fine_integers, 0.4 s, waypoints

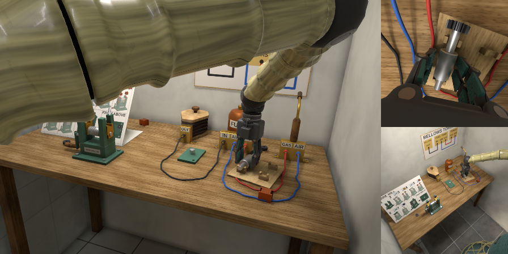R 839 -489 42, 0 0 -100, -33 -94 0, 46. Base. Camera -70 -508 474, 91 23 -34, 26 -97 3
83941,-48854,4186,30941,-5280,8,4621,0,0,0

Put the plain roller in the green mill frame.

83948,-48819,4854,30934,-5275,14,2498,4,0,3
